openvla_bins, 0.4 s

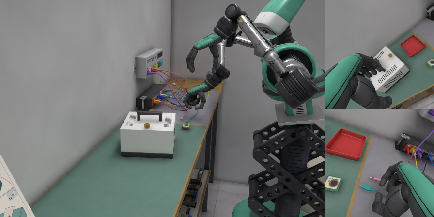R 144 8 1574, -13 99 6, -88 -14 45, 6, tips 17 32 106, 18 62 108, 6 43 74, -10 40 66, -21 39 60. L 149 -146 1225, -1 95 30, 97 9 -24, 61, tips 15 -9 125, 21 -85 126, 4 -85 125, -12 -86 122, -27 -87 110. Base. Camera 538, 1 -95 -30

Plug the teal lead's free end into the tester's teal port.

126 153 128 131 121 125 16 128 128 128 128 128 128 128 128 128 128 128 128 128 128 128 128 128 128 128 128 128 161 128 128 128 128 128 128 128 128 128 128 128 128 128 128 128 128 128 128
